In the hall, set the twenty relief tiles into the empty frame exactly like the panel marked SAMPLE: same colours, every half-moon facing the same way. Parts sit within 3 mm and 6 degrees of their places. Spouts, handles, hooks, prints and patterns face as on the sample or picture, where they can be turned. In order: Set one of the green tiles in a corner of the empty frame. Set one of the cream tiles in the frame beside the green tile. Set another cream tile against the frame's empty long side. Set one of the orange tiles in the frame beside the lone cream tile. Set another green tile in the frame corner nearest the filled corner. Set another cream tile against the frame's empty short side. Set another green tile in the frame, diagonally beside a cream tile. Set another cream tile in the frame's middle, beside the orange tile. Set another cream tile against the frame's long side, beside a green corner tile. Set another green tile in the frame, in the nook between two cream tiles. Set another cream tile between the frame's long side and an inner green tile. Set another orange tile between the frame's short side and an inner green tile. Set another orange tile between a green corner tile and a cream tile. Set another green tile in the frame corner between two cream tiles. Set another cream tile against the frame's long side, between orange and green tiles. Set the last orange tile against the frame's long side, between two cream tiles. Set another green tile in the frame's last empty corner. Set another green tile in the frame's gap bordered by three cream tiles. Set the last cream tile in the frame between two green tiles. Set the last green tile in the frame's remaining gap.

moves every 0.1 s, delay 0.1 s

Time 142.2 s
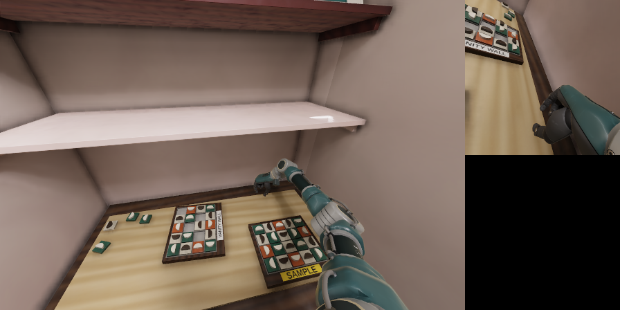C530 R540654410500600500413500549017t515524624i515569626m507543574r490540566l478540559e572599319

B506512518
B513524536
B518535553
B521542563
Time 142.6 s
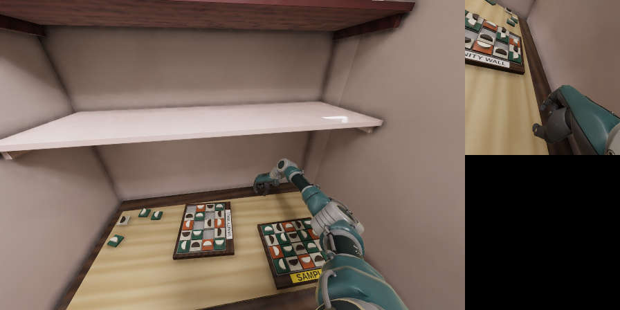C530 R538654409499600500413499550017t515524624i515569626m507543574r490540566l478540559e574599318

B522544565
B520539559
B516530546
B509519529
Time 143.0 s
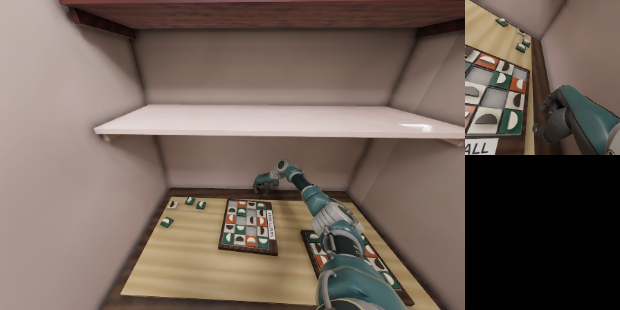C530 R541654409500600500413500549017t515524624i515569626m507543574r490540566l478540559e578599318

B504508512
B506505513
B516512527
B527522548
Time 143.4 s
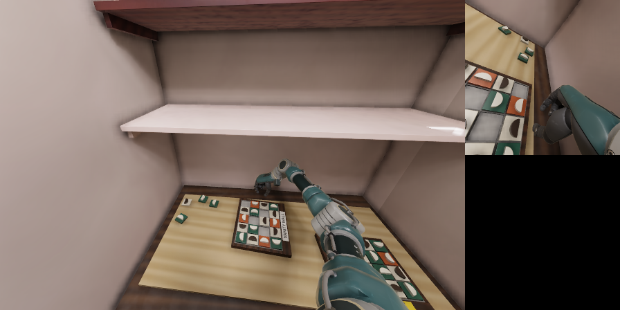C530 R541654410499600500413499550017t515524624i515569626m507543574r490540566l478540559e573599319

B534530561
B537533566
B535532562
B529526551
